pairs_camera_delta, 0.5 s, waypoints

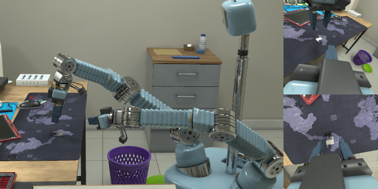R -343 89 1736, -21 93 30, -4 -31 95, 53. L -195 102 1694, -73 9 68, 65 -25 72, 0. Camera 701, 3 -95 -30

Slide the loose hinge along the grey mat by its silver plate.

R: position x=+0 y=+0 z=+0 | L: position x=-9 y=+9 z=+4 rotation rx=+0.2 ry=+1.7 rz=+4.0
